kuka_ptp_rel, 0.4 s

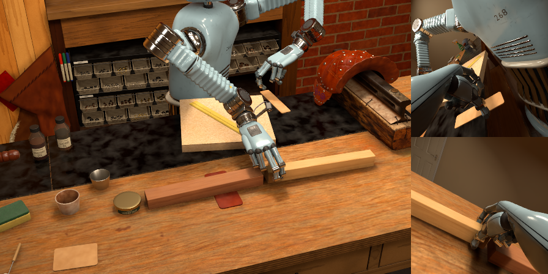R joints -39 127 17 117 26 -54 137, 533 -469 955, 28 0 -96, 68 -71 20, 34, tips 17 64 127, 26 116 127, 6 115 127, -10 65 57, -22 63 51. L joints 98 72 -90 123 147 -51 -78, 313 23 973, -2 -3 -100, 54 84 -4, 60, tips 16 -51 128, 26 -128 128, 7 -127 127, -9 -63 72, -21 -60 62. Torso joints 339. Camera 1021 -1710 1927, -42 73 -54, 87 48 -3

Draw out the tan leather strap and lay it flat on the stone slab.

R: GRIP(19.8)
L: PTP_REL {A1 -4.76, A2 -2.25, A3 1.81, A4 -2.92, A5 2.73, A6 -3.79, A7 -7.41}
